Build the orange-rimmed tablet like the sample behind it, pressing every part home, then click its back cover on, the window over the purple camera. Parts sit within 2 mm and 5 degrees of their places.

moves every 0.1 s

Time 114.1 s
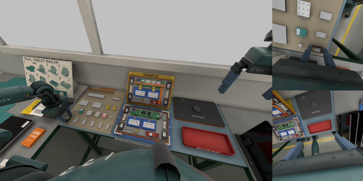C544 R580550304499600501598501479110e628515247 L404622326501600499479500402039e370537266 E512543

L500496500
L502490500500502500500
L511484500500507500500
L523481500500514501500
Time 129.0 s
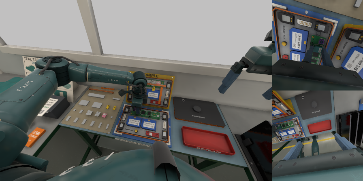C544 R580550304499600501598501479110e628514247 L503618336499600500521500598029e432543323 E512543

L500506499
L500505500
L500505500
L500505500
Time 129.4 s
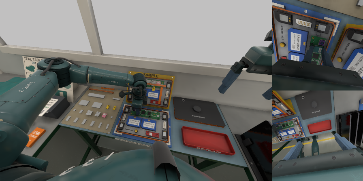C544 R580550304499600501598501479110e628514247 L502620336499600500521500598029e433544323 E512543

hold
L500503500
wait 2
L500501500
L500500500500500500510
L500500500500500500503
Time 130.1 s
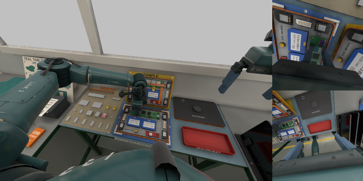C544 R580550304499600501598501479110e628514247 L502620336499600499521501598035e433544323 E512543

L500499500
L500494501
L497488500
L485486500
